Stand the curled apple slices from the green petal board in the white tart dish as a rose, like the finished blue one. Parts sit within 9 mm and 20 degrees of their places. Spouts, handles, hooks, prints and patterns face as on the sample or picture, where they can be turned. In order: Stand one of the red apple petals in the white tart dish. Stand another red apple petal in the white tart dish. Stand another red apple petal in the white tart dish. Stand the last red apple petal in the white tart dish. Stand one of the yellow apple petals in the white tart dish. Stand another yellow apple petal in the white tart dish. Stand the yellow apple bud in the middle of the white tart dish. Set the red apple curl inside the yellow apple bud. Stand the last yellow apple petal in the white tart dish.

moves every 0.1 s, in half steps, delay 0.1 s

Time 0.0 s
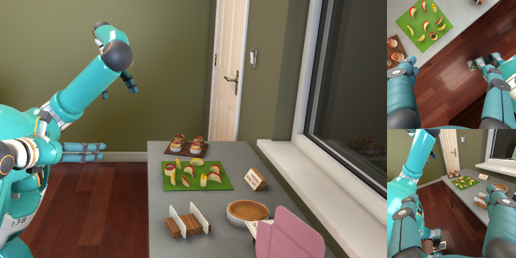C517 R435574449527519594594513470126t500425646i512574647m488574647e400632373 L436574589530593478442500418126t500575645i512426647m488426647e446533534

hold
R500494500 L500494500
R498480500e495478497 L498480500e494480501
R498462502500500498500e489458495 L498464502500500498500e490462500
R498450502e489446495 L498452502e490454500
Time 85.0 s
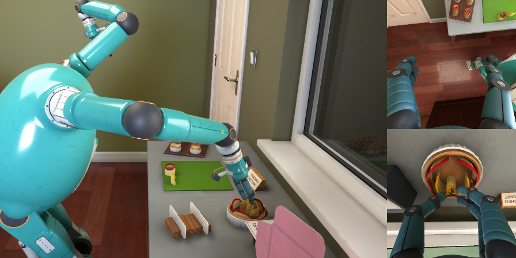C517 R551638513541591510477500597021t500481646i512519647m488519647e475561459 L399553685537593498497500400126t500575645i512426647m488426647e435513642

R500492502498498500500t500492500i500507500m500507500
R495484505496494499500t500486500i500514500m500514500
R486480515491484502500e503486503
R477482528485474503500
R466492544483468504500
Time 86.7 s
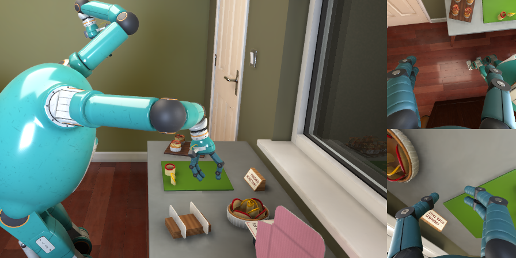C517 R520637550526597500412523542049t500467646i512533647m488533647e489563478 L399553685537593499497500400126t500575645i512426647m488426647e435513642

R452506557488466508500
R451504557488466508500
R452504557488466508500
R453506555490466510500
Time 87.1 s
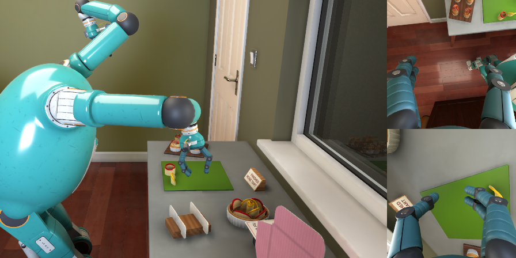C517 R509638562521598496403521515049t500467646i512533647m488533647e495564491 L399553685537593499497500400126t500575645i512426647m488426647e435513642

R452506557490464510500
R452506557490464510500
R452506557490466510500
R452506557492466508500e505502569
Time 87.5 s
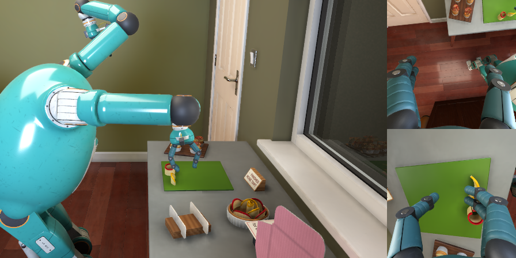C517 R498639575515599493402514487049t500467646i512533647m488533647e498566506 L399553685537593499497500400126t500575645i512426647m488426647e435513642

R455506556492464508500e503500570
R458506552492464510500
R464506543492466510500
R475500531494472509500
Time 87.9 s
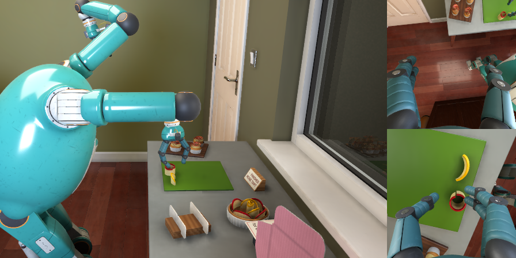C517 R488641587510599490408505460049t500467646i512533647m488533647e499567521 L399553685537593498497500400126t500575645i512426647m488426647e435514642

R484502519496480507500
hold
R500500502500498500500
hold
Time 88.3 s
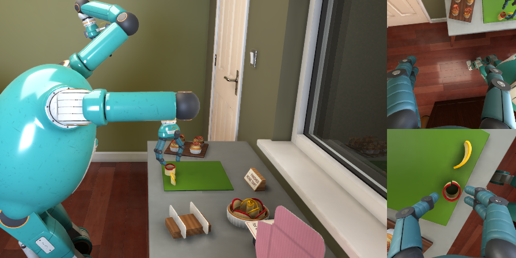C517 R484641591507599488416499446049t500467646i512533647m488533647e498568527 L399553685537593499497500400126t500575645i512426647m488426647e435513642

hold
R500508498502500500500
R500514498
R500518498
R500520500
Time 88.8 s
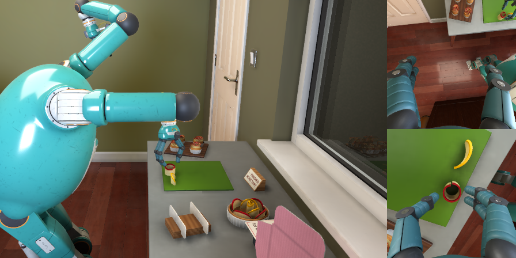C517 R484642591507599489416500446049t500467646i512533647m488533647e499569527 L399553685537593498497500400126t500575645i512426647m488426647e435513642

R500520500
R500518500
R500514500
R500508500
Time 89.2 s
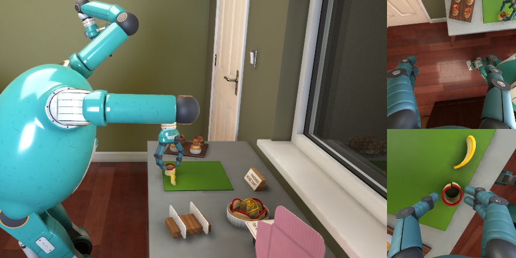C517 R484646591507599489416500446049t500467646i512533647m488533647e499571527 L399553685537593498497500400126t500575645i512426647m488426647e435513642

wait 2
R500500500
hold
Rt500505500i500495500m500495500
Ri500494500
Rt500505500m500494500
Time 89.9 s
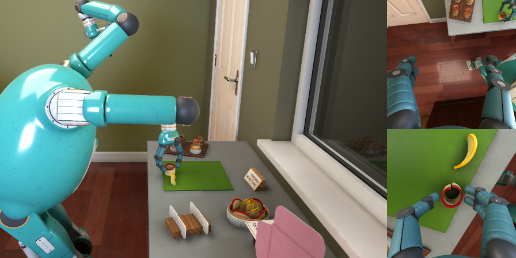C517 R484647591507599489416500446048t500467646i512532647m488532647e498572527 L399553685537593498497500400126t500575645i512426647m488426647e435513642

Rt500506500i500494500m500494500
Rt500506500i500494500m500494500
Rt500501500i500493500m500494500
Rt500503499i500497499m500498499
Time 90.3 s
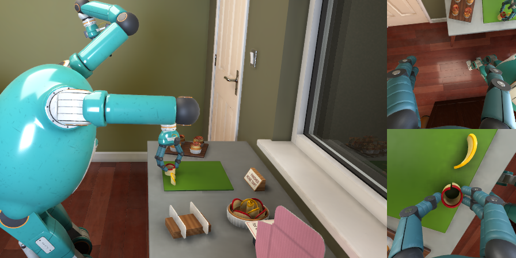C517 R484647591507599489416500446036t500473646i512526648m488526647e498572527 L399553685537593498497500400126t500575645i512426647m488426647e435513642

hold
hold
hold
hold
R500492500
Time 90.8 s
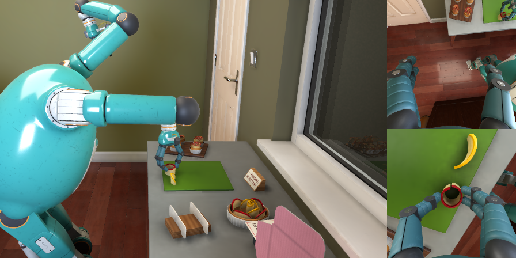C517 R484647591507599489416500446036t500473646i512526647m488526647e498572527 L399553685537593498497500400126t500575645i512426647m488426647e435513642

R500480500
R503464497500502500500
R508454490
R522460474500504500500
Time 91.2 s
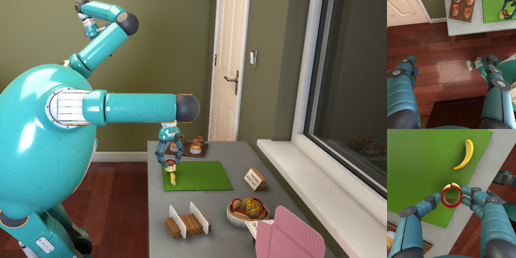C517 R485642590507599489415500447036t500473646i512526647m488526647e499570526 L399553685537593498497500400126t500575645i512426647m488426647e435513642

R536472459500506500500
R552484440500508500500e501480433
R566492426500510502500e497482421
R571492420500512500500
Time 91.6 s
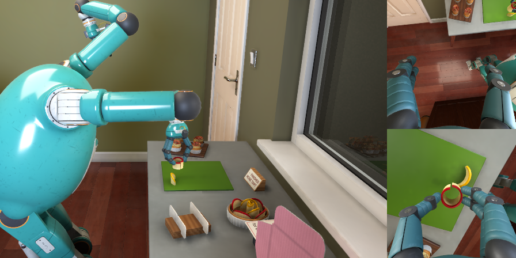C517 R494636580506599489413500451036t500473646i512526647m488526647e499565516 L399553685537593498497500400126t500575645i512426647m488426647e435513642

R572494418500512500500
R571494420500512500500
R571494420498512500500
R571492420498512500500
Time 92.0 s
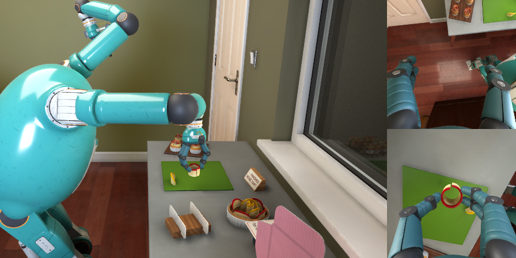C517 R510635562505599488409500459036t500473646i512526647m488526647e497563498 L399553685537593498497500400126t500575645i512426647m488426647e435513642

R571492420500512500500e481488447
R572492418500512498500e480488451
R572492418498512498500e482494459
R571494420498512500500e486496470
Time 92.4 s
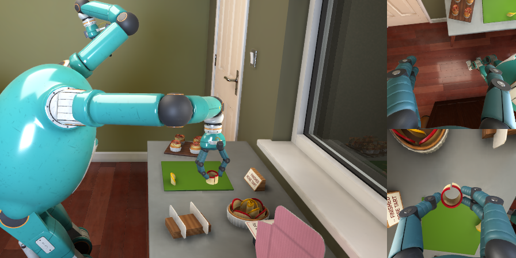C517 R526633544504599488405500468036t500473646i512526647m488526647e493561486 L399553685537593498497500400126t500575645i512426647m488426647e435513642

R571494420498512500500
R571494420500512500500
R569492421500512498500
R563492428498510498500
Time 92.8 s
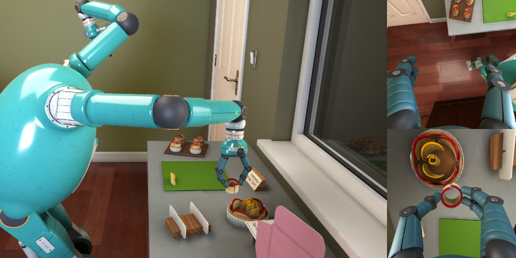C517 R542632526502599487403499477036t500473646i512526647m488526647e490561480 L399553685537593498497500400126t500575645i512426647m488426647e435513642

R552494440498508500500
R536496459498506500500
R522498476
R511500488
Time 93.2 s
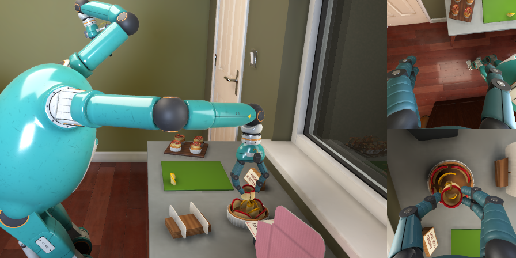C517 R552631515502599486402499482036t500473646i512526647m488526647e490562480 L399553685537593498497500400126t500575645i512426647m488426647e435513642

R503500497
hold
hold
R500508500502502498500
R502518498
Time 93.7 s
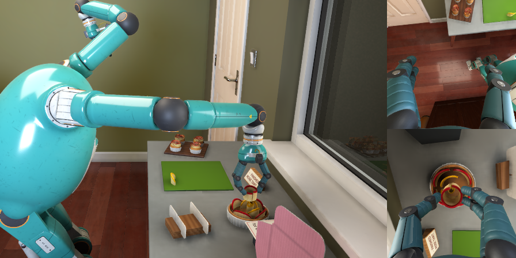C517 R553631514502599486402500482036t500473646i512526647m488526647e490562480 L399553685537593498497500400126t500575645i512426647m488426647e435513642

R502524498e502504502
R502524500e503502505
R500524502
R500526500
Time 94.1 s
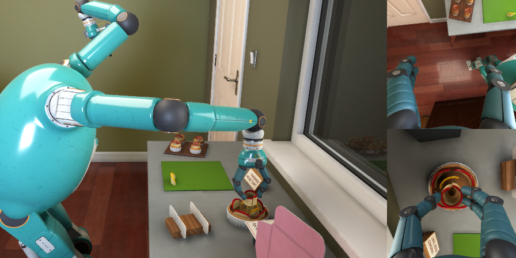C517 R553635514503599487401500483036t500473646i512526647m488526647e490563480 L399553685537593499497500400126t500575645i512426647m488426647e435513642

R500524500
R500524500
R500522500
R500518500
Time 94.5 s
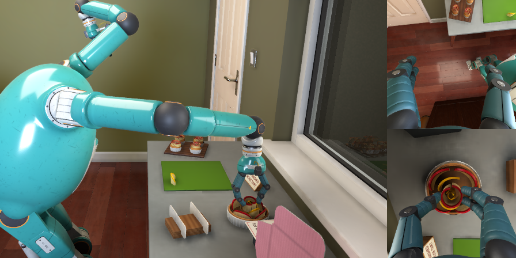C517 R553641514503599487401500483036t500473646i512526647m488526647e491566481 L399553685537593499497500400126t500575645i512426647m488426647e435513642

R500512500
R500508500
hold
R500502500
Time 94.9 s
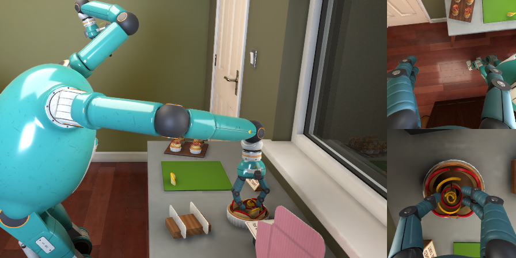C517 R553644514503599487401500483036t500473646i512526647m488526647e491567481 L399553685537593498497500400126t500575645i512426647m488426647e435513642

hold
hold
Rt500503499i500498499m500499500
R500502500t500501500i500499500
Rt500499500i500501500m500501500
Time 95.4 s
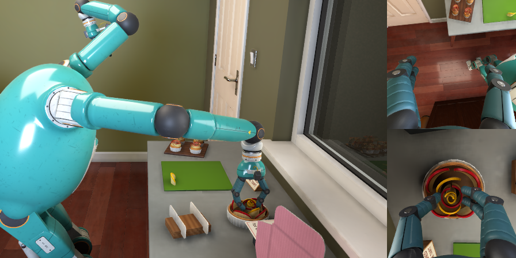C517 R553644514503599487401500483036t500473646i512526647m488526647e491567481 L399553685537593498497500400126t500575645i512426647m488426647e435513642

R500498500t500497500i500502500m500502500
R500490500t500496500i500504500m500504500
R500484500
R500476500m500502500
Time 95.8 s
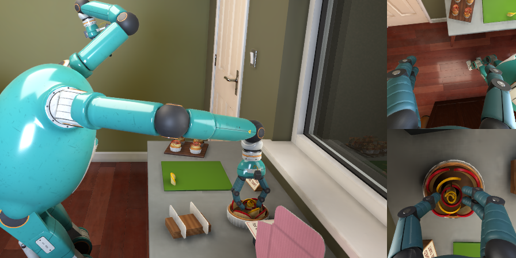C517 R553643514503599487401500483042t500470646i512528647m488529647e491567481 L399553685537593498497500400126t500575645i512426647m488426647e435513642

R500472500t500500499
R500480500
Rt500501500
hold
